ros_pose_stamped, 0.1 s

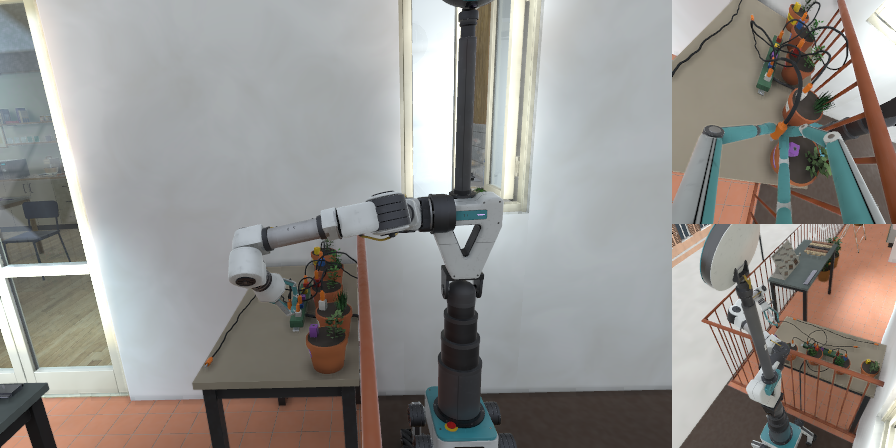R 273 -577 201, -68 22 -70, 24 97 7, 5, tips 0 -20 197, 3 2 199, -3 2 200. Base. Camera 1339 -369 746, -96 -6 -27, -4 100 -6
pose: {position: {x: 0.2734, y: -0.5766, z: 0.2013}, orientation: {x: -0.098, y: -0.917, z: -0.081, w: 0.377}}
gripper: {position: 0.0051}
thumb: {thumb_x: 0.0000, thumb_y: -0.0197, thumb_z: 0.1966}
index: {index_x: 0.0030, index_y: 0.0018, index_z: 0.1992}
middle: {middle_x: -0.0031, middle_y: 0.0018, middle_z: 0.1996}
base: {forward: 0.0000, left: 0.0000, turn_left: 0.000}

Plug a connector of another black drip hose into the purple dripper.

pose: {position: {x: 0.2788, y: -0.5325, z: 0.1982}, orientation: {x: -0.104, y: -0.873, z: -0.075, w: 0.470}}
gripper: {position: 0.0732}
thumb: {thumb_x: 0.0000, thumb_y: 0.0181, thumb_z: 0.1793}
index: {index_x: -0.0478, index_y: -0.0279, index_z: 0.1602}
middle: {middle_x: 0.0478, middle_y: -0.0278, middle_z: 0.1596}
base: {forward: 0.0002, left: 0.0000, turn_left: 0.000}
